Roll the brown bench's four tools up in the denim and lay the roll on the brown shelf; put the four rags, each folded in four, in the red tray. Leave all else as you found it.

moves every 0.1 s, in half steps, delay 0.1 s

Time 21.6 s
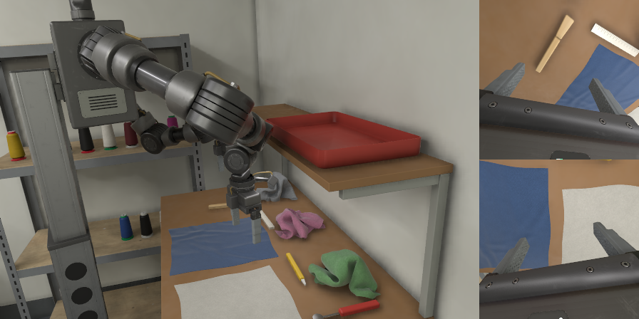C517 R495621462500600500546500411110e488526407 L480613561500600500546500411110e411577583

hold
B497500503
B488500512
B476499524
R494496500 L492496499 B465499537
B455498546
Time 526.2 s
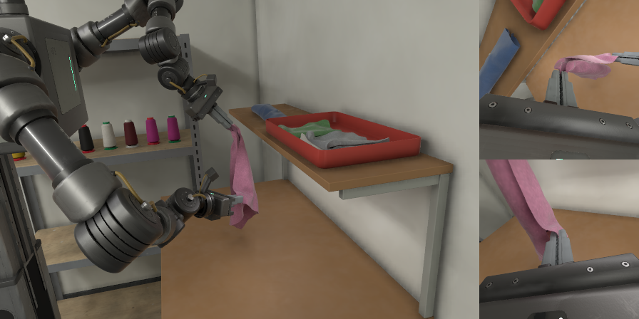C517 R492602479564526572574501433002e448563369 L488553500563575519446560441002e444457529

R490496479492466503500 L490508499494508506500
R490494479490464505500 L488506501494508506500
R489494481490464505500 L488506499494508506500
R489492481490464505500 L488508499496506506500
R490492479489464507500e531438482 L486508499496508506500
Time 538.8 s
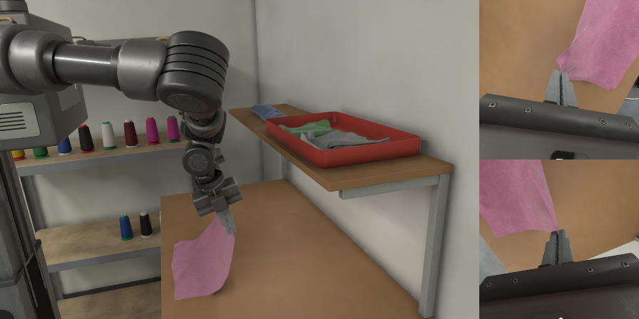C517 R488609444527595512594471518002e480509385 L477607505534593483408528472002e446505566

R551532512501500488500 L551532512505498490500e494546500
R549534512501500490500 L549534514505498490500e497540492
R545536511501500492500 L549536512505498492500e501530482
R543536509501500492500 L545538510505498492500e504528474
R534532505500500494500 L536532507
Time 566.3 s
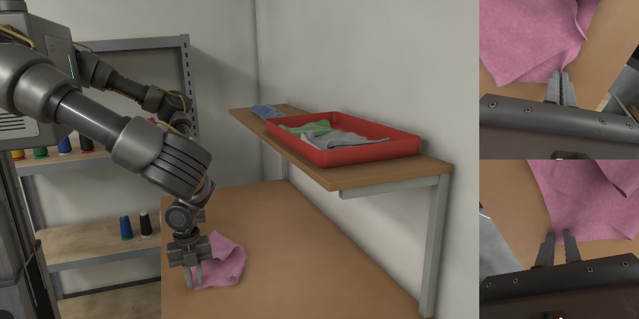C517 R459649446504600501598496521017e468547394 L449649498500600500402500478003e439544548

R504504500500500500495
R506504500
hold
hold
hold
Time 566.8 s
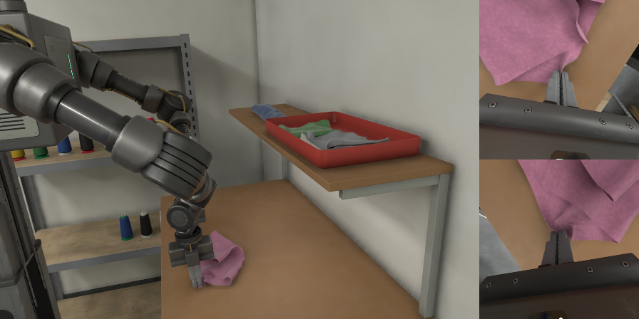C517 R460649446504600501598496521002e468547394 L449649498500600500402500478003e439544548

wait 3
R504492498500500502500 L504490502
R506476498500500504500 L506476502498500500500
R508458499500500506500 L508458501496502500500
R510446497500500506500 L508446503496502500500
R510442497502500504500 L510440503496500500500
R512440497502500500500 L510442505496500498500
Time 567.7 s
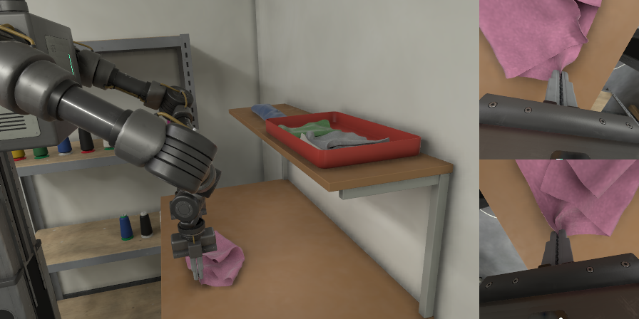C517 R462642446501600501598499521002e471542392 L450641499500600498402500479003e441539551

R512442497502500498500 L512444505498500496500
R514442495502500496500 L511442509498500496500e512458521
R514442495504500496500 L512440507496500496500e510458523
R512442495504500496500 L510440507496500494500e508458523
R510442495502500496500 L508442507498500494500
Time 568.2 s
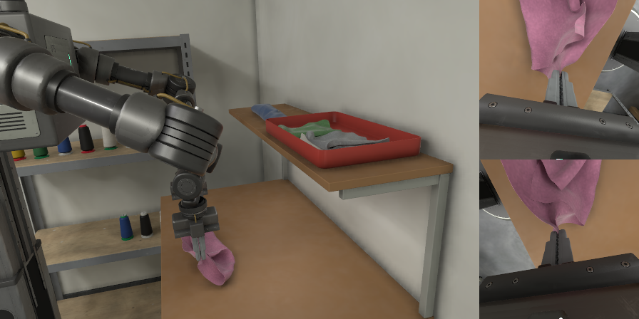C517 R465626445503600504598497521002e474533387 L453626500504600495402503479003e444529558

R508440495502500496500e515452491 L506442504498500496500
R504440494502500496500e518440495 L504442504496500496500
R504442494502500498500e518434495 L504440504
R504442496502500498500 L502442504496500498500
R502440496502500498500e511444493 L502442502496500498500
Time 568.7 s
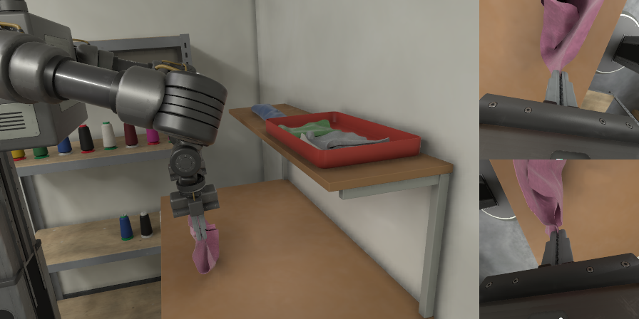C517 R467610443506600507597493521002e478519385 L455610502509599493403507478003e445519563

R502440494502500498500e510436495 L500440502496500498500
R502440494502500500500e509434493 L500440502498500498500
R498442494 L496442500496500498500e506438506
R494438496502500502500e503440490 L494438500496500500500e506424504
R488440493504500502500e502432494 L486438499496500502500
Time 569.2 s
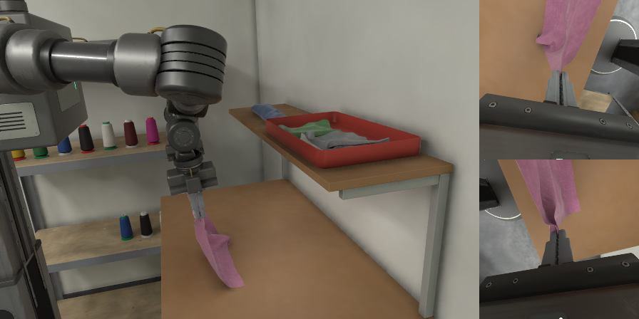C517 R468595442507599509597491521002e480504383 L455595502511599489403509478003e446507566

R483440491 L482440497496500502500
R479444490502500502500 L478446496496500502500
R475448492500500504500 L474450496496500504500
R467456491499500510500 L464456493495502508500
R459462491499498516500 L459462489495502514500
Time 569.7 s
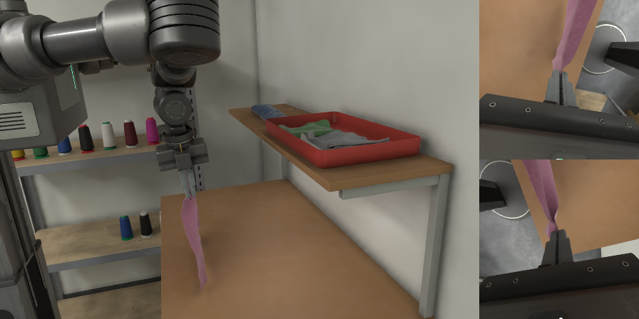C517 R463580440505599511598492521002e480490380 L450580501510598486403506478003e445493569

R461472491499498516500 L461472489495502514500
R469482492497498512500 L471480492497502512500
R482492497 L482490497
R494498500
R500500500500500502500
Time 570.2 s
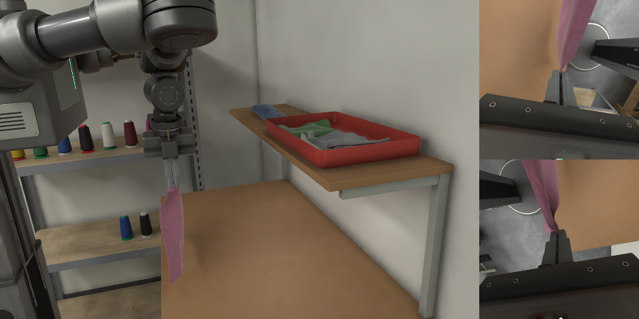C517 R455573438495599509598503522002e479485378 L441573499501598483402497479003e445489570

hold
hold
hold
hold
hold
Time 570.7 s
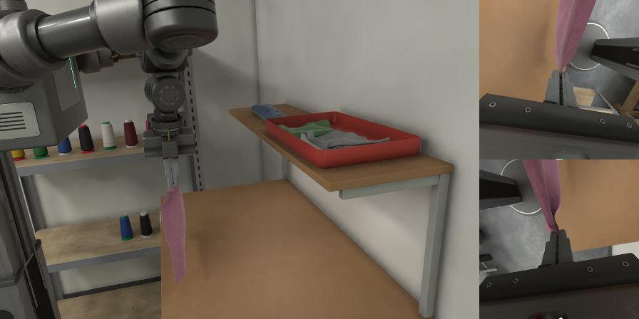C517 R455573438494599509598504522002e479485378 L441573499500598483402497479003e445489570

hold
hold
hold
hold
hold
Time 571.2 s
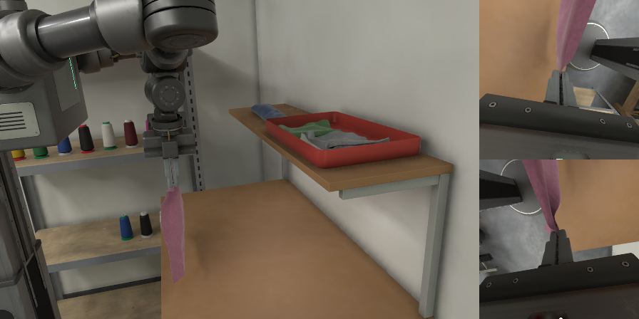C517 R455573438494599509598504522002e479485378 L441573499500598483402497479003e445489570

hold
R486500499498500504500 L486500497498502506500
R472500496497500508500 L472500494495502510500
R459500491495500514500 L459502491495502514500
R449502488495498518500 L447504488495502516500
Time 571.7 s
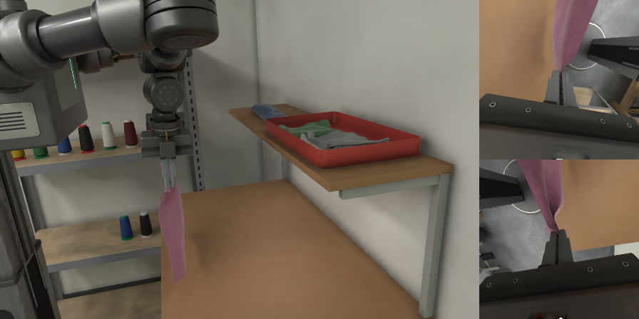C517 R452573437492599508597506522002e479485379 L439573499497598481402493480003e445490570

R445504488493498517500e505504510 L445504488495504518500
R445506488493498517500e505506514 L445506488495504518500
R445508488494500520500e501514508 L445510488496504520500
R443514488494498520500 L443514490496504520500
R447522488494498520500 L447522488496504520500
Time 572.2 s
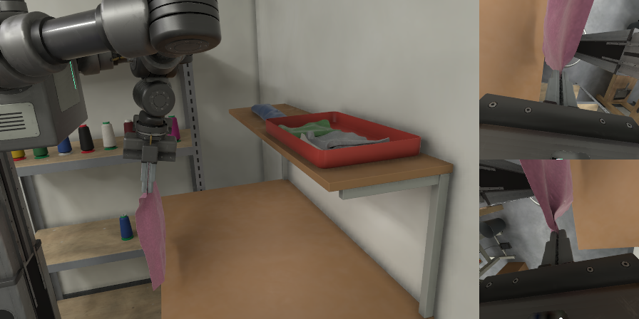C517 R438574434476597502595522522002e480487381 L425575496481596477404477484003e445495570

R455528490497498518500 L455528489499502516500
R472534494497500510500 L472534494501502510500e503532490
R488540497 L488540497502500506500e503528488
R496546500 L498546500502500502500e501534490
R498548500498500500500 L498550500504500500500
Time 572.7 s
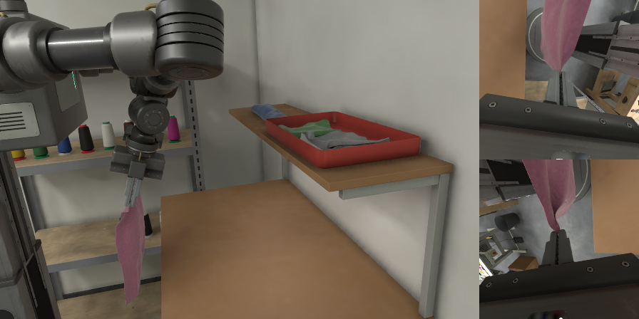C517 R429582432466594499592534522002e481497383 L415582494470593477407466485003e446504568

R500542500 L500542502
R500532500 L500532502502500500500
R500516500500500500500 L500516500
R500504500
hold
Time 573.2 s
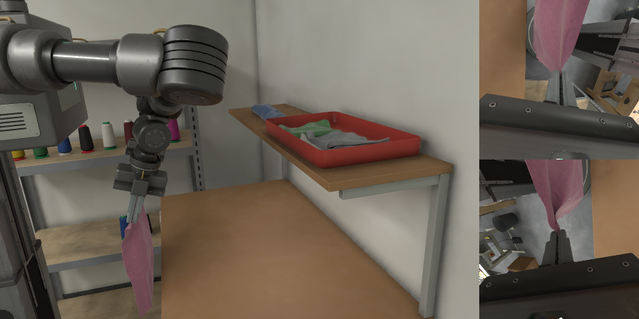C517 R429592432465594498591534522002e481506384 L415592494469593479407466485003e445512566

hold
R514504503500500494500 L514502503502500494500
R530508506503500488500 L529506508503498488500
R547510510503502484500 L547510512505496484500
R557512512504502480500 L557514514506496480500
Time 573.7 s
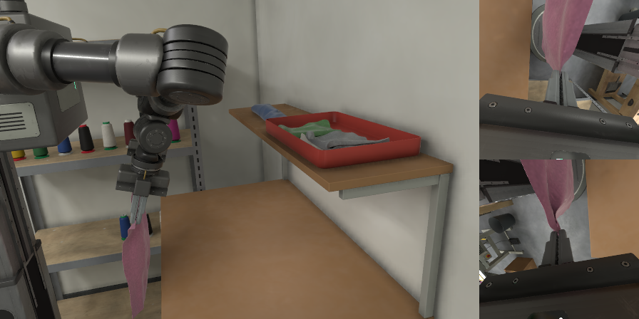C517 R432593433469595499593530522002e481506384 L418592494473594480406470484003e446511566

R563514515504502476500e501492508 L561514513506498476500
R563514515506500476500e500494506 L563514515508498477500
R563514515506500476500e500498502 L563514515508496477500
R561514511504502476500e502500500 L561514513506496476500
R561512513504502476500e502500506 L561512513506496478500
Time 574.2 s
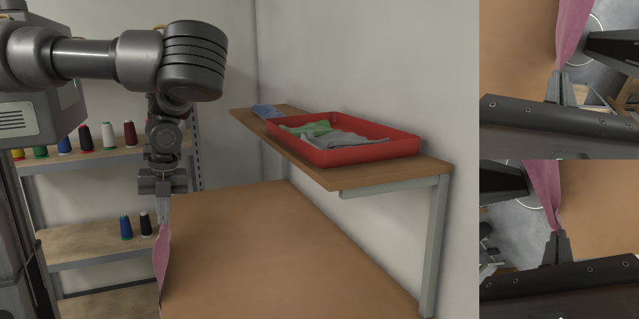C517 R448596436488599503597511522002e481504384 L434596498492599485403489480003e446509565

R563512515504502478500 L563512515506498478500
R563514515504502478500 L563514515506498478500
R561516513506500480500 L561516513506498480500
R559518513506500480500 L559516513505498482500
R559518513503502482500 L559518513505498482500e500506496
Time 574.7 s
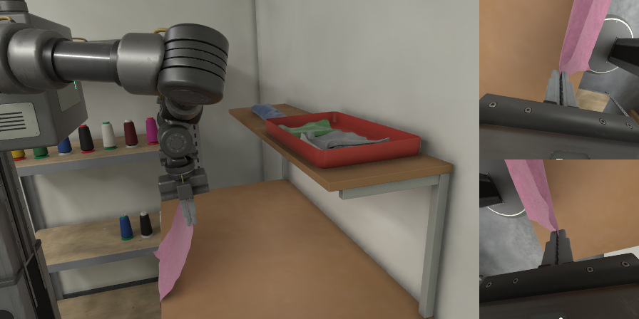C517 R464600440507600507597492521002e481506384 L450600501511599490403508478003e446509564

R557520512503502484500 L557520512505498484500e500508496
R555522512503500484500 L557522512503498484500e498512496
R555522512501500484500 L557524512503498484500e498514498
R557522512501500484500 L555524514505498486500
R555526512503500486500 L553524512505498486500
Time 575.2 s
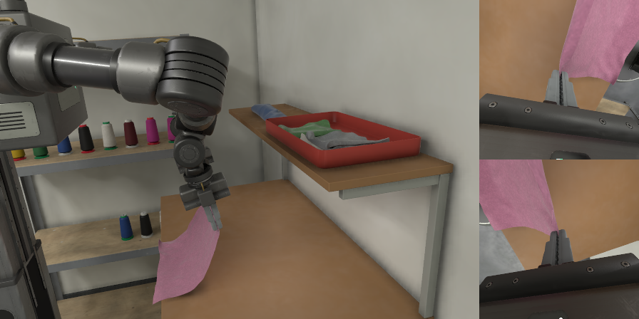C517 R479605443522597509595477520002e480510385 L466606505525597495405523477003e446512564

R553526512503500486500 L553526510505498486500
R553528512503502488500e498520506 L553528510505498488500
R553530512503500488500e497520508 L553530512503498488500
R551530512503500488500e497520508 L551530514503500490500
R549530512501500490500 L549532514505500492500
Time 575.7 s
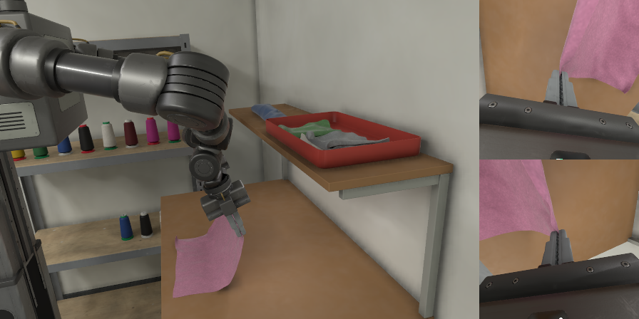C517 R492612446531594510593467519002e479515386 L479612507534594499408533477003e446517561

R547534510501500492500 L549532510505500492500
R545534510501500492500 L545534510505500492500
R536528507 L536528507
R526520506500500496500 L524520506e501508486
R512510503 L512510503500500498500
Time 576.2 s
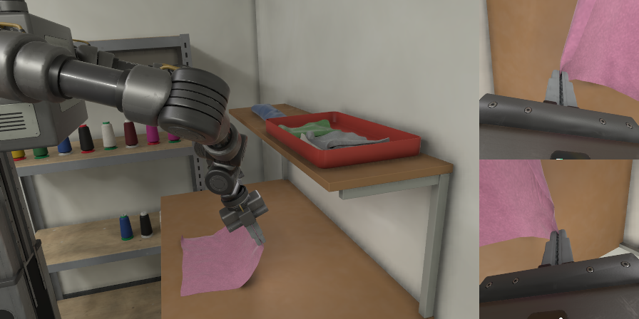C517 R506621449538592511590460519002e479521389 L492621510540592503411540478003e446523558

hold
hold
R500498500
hold
hold
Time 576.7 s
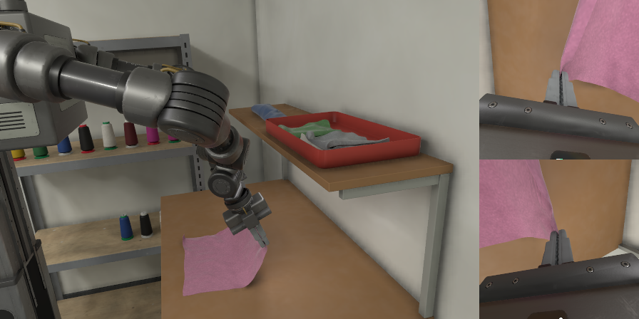C517 R507623449539591511589459519002e478522390 L494623511541591503411540478003e446523557

hold
hold
hold
R488496499 L492496499
R476492496502500500500 L482492497
R464490493502500502500 L470490494498498502500
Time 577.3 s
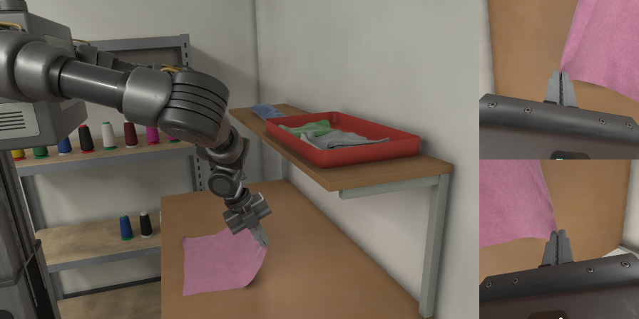C517 R506622449539591511589459519002e478522390 L493622511541591503411540478003e446523557

R455490489 L461490491498498504500
R449492488500500504500e499496490 L457492491500500506500
R447496490e501496492 L455496490
R449498490500500504500 L454498492500500504500
R448500492500500506500 L450500492500500506500
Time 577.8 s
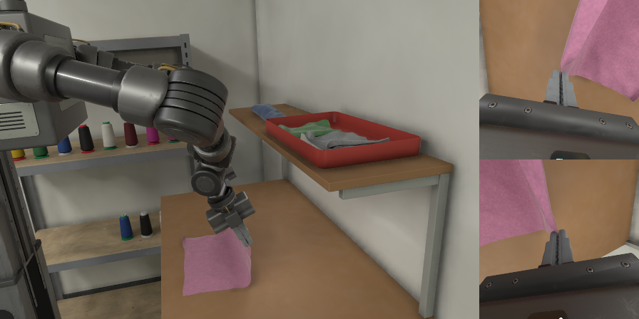C517 R495620447537592512590461518002e478521386 L483620509538592502410538477003e445522559

R448500492 L450500492e500500502
R448502492 L448502492500500504500
R446506492498500502500 L450504494
R448508494 L450508494
R448514496 L450514496
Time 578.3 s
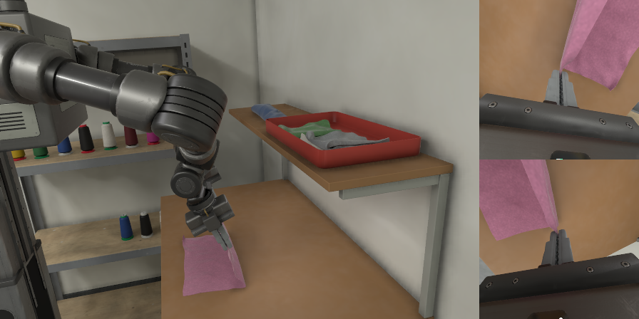C517 R482621444535593511591464518002e477524385 L471620507535594502409534477003e445524560

R450518496 L454518496
R456522497e495522516 L456522495502500500500
R456526497 L458528495
R460532497498500500500 L462532495502500500500e495526486
R462536495 L464536497
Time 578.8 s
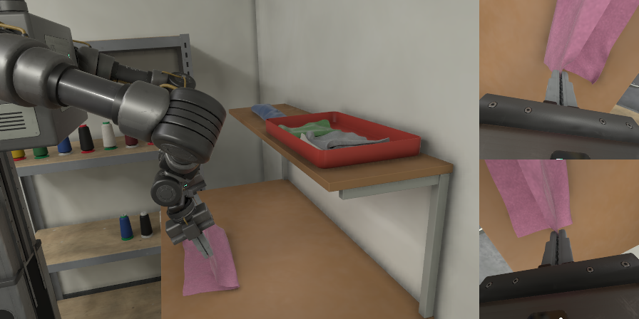C517 R469625444534593511592464518002e476530388 L459626505535594502409535478003e443530558

R464538497 L464538497504500500500
R466540497 L466540499
R468542498498500498500 L468542498504500502500
R470542498 L472542498
R472542498498500500500e485530509 L474542498502500500500
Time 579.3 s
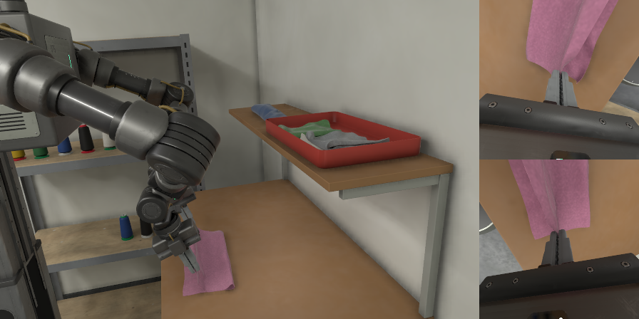C517 R460636443535593509591464519002e472540390 L450636505534594505409534478003e440539555

R476542496e487524507 L476542500504500500500
R482534497 L482536499
R488526497 L488526497
R496512500 L496512498
R498504500
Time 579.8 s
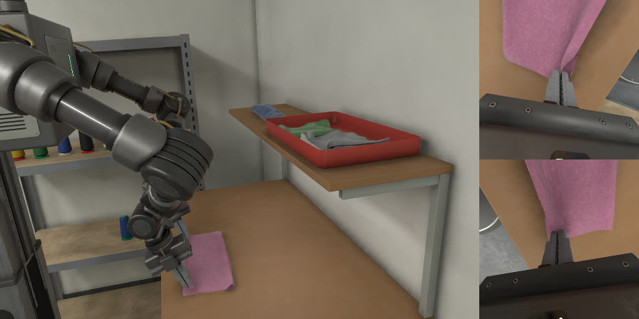C517 R455645442535593508591464519002e468546392 L445645504534594507408534479003e437546552

hold
hold
R496502498498500504500 L498500500500500504500
R490504495495498508519 L498502498499502508519
R488506497492498519500 L496504498499502518500e508486501
R486504499492500529531 L492504499496500528528
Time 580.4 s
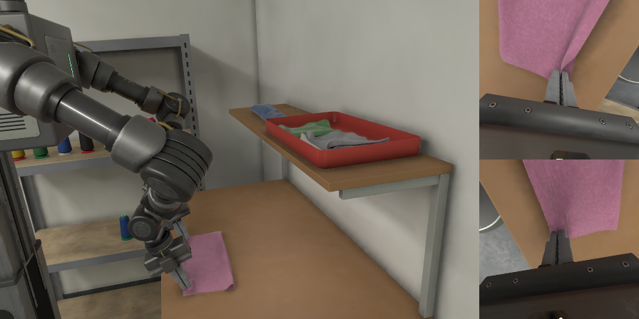C517 R454646441532594507592467520002e468547392 L444646504531595506407532480005e437546552

R482502497493500534500 L484502497494500532500
R476500494494500532511 L476500496492500531500
R470500494494500526500 L468500494494500526500
R466500493494500520500 L464500493496500520500
R464498493497500514500 L465498491497500512500e500500498
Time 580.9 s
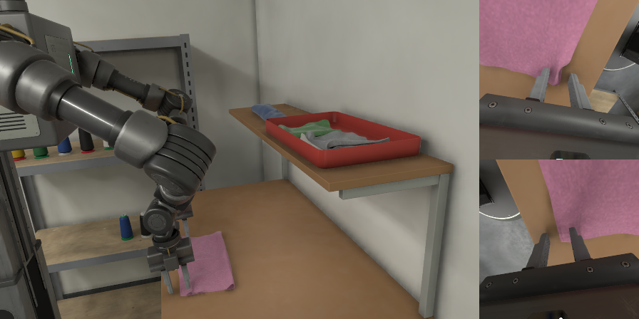C517 R448647440507600501597493522034e470544393 L439647503507600501402507479033e438543554

R468492494499500508500 L468494494497500508500
R476488494 L476488494
R482484495 L484484497
R488478497e510486507 L488478497
R492472499e511482509 L490472499
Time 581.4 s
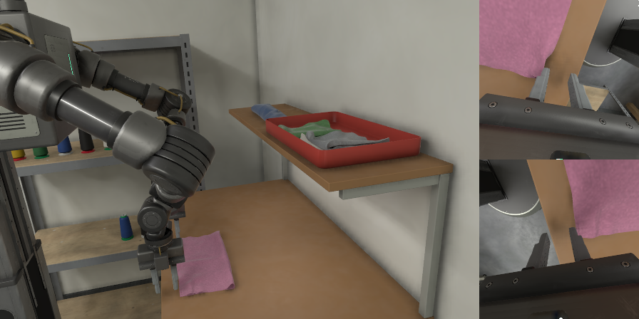C517 R441645439500600500598500522034e469544392 L432645501500600500402500479033e438543554

R494474500 L494474500
R496480500 L498480500
hold
R500496500
L500500500
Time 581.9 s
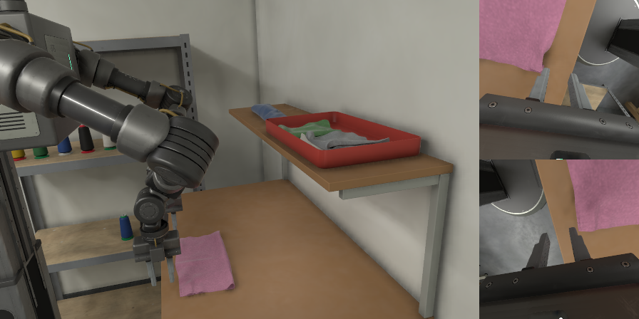C517 R440639439501600500598499522034e471541393 L431639501500600500402500479033e439540555

hold
hold
hold
R498500500
hold
R498500500
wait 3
R506498506500492500500 L498496504500500498503
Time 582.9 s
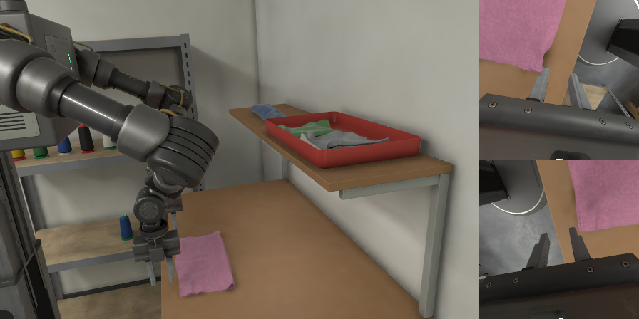C517 R439639439500600500598500522034e471541393 L431639501500600500402500479033e439540555

R511494513500484500505 L497490510500500498506
R519492519500476500500 L499486516502500498500
R522490526500470500508 L501484518502500498506
R524490528500466500500 L501482518500498496500
R524490528498466500504 L498482520500498496504
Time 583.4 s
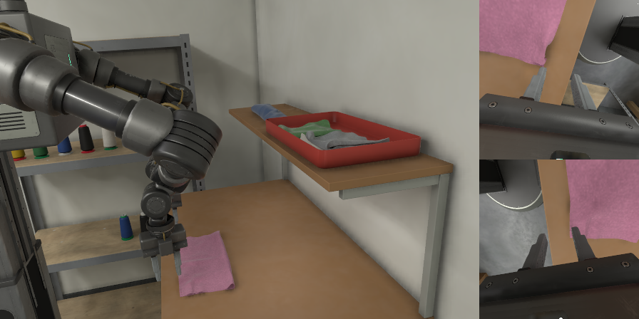C517 R443638443500600500592500540042e473539397 L431636504502600501402502479043e440539557

R522492528498466500500 L498482520500500496500
R520494526500466500503 L499484518500500496505
R518496525500466500500 L499484518
R518498525500466500503e508484529 L499486518502500498504
R514500527500466500500e506486531 L499486516
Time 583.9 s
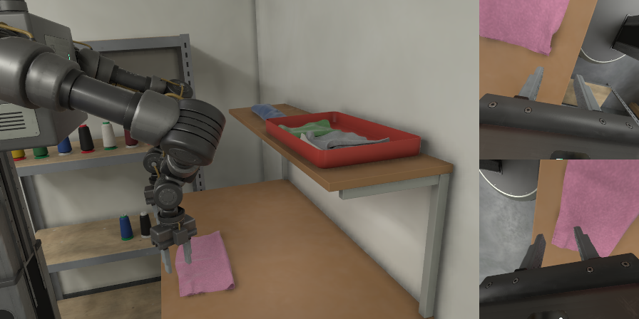C517 R449636450500600499575500566052e475535404 L430632509505600501403505478056e439536562

R512500527500468500504e504490528 L499488518500500498505
R512500527500468500500e502490526 L499486518500500498500
R512502525500466500503e502490526 L499488518500500496505
R512502527500466500500 L501486516
R510502525500466500503 L501488516502500498506
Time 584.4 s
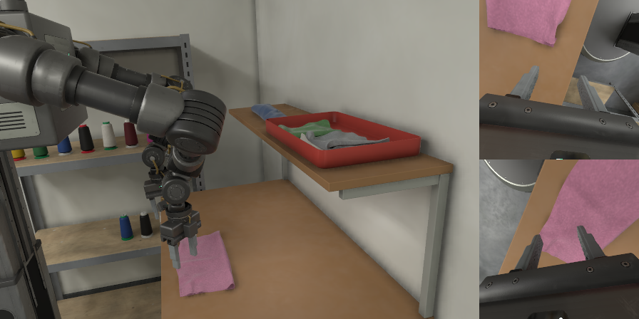C517 R452637457500600499551500586059e476532412 L430629514508600501403508478066e439533566

R510502525500466500500 L501488516
R512502525500466500503 L499490516500500498506
R512502529502466500500 L499488518
R514504529502466500500 L498488520500500496508
R516506529500466500500 L498486520
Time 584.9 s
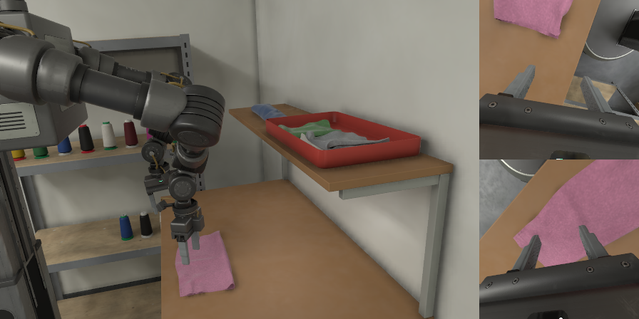C517 R455637463500600500526500597065e476530419 L430626518509600502403509478078e438530570

R520508532500464500505 L500486520502500496509e501484512
R521512534500464500500 L500486520502500496500e501484512
R522516532500464500500e488514523 L500486520500500496508e497486516
R518524525500470498500 L501486518500500496500
R513530519500480498500 L499488516
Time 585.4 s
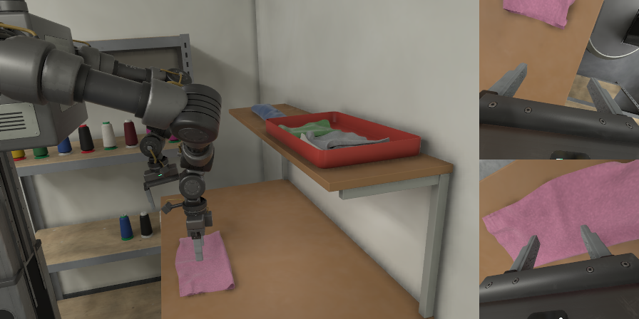C517 R460640471500600500493500600070e474530427 L430622523512599503403513479103e438526574

R507528513500490500500 L499492512
R502524506502496500500
R500516502502498500500 L500498502
L500500500500500500503
hold
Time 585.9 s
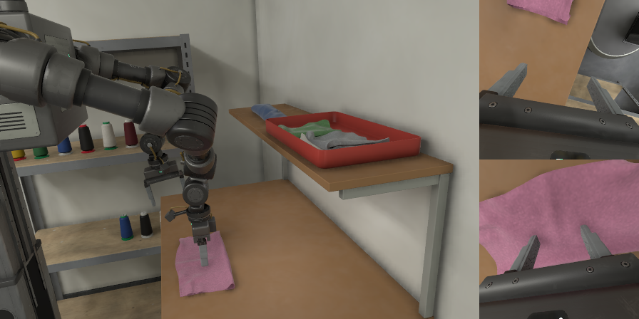C517 R462646474500600500483500599070e471535430 L430620526514599503403514479103e437525577

hold
hold
hold
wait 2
R500504498
R500508498
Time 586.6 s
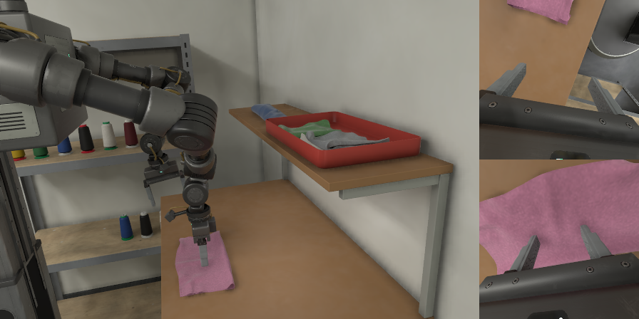C517 R462647474500600500483500599070e471535430 L430620526514599503403514479106e437525577

R498512500
R498512500e492518497
R500508500e494516494
R500506498e496512494
R500500498e500498502
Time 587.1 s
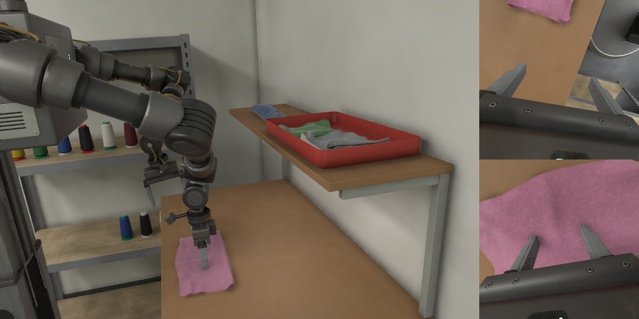C517 R462649474500600500483500599070e470538429 L430620526514599503403514479106e437525577

Re502494504
hold
hold
hold
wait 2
R500502500
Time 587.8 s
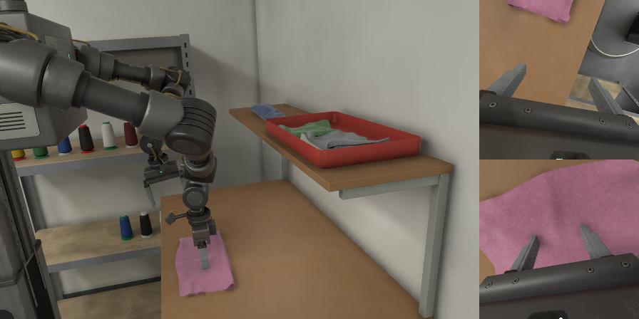C517 R462649474500600500483500599070e470537429 L430620526514599503403514479106e437525577

R500504500
R500506500498500500497
R500506500498500500509
R500506500500500500490
hold
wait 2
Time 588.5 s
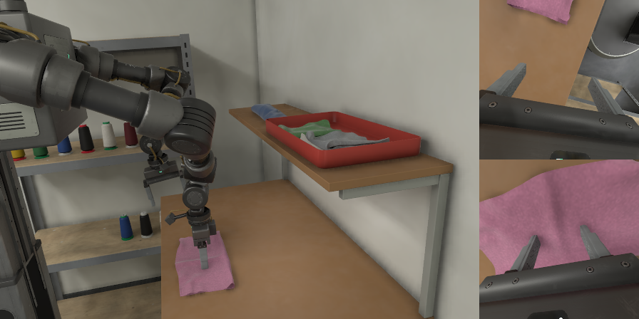C517 R462649474500600500483500599063e470538429 L430620526514599503403514479106e437525577

R500506498500500500497
R500506498500500500490
hold
R500506500498500500497
hold
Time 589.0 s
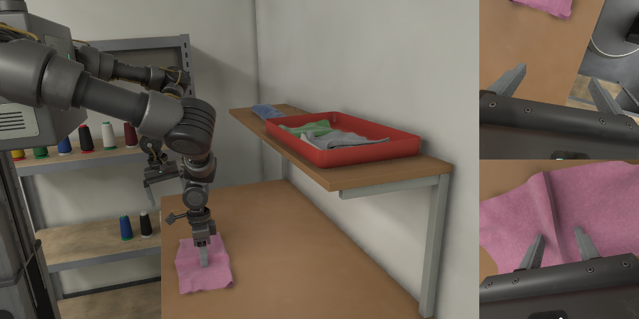C517 R462649474500600500483500599051e470538429 L430620526514599503403514479106e437525577

R500506498500500500490
R500506498500500500490
hold
R500508498
R500508498500500500490
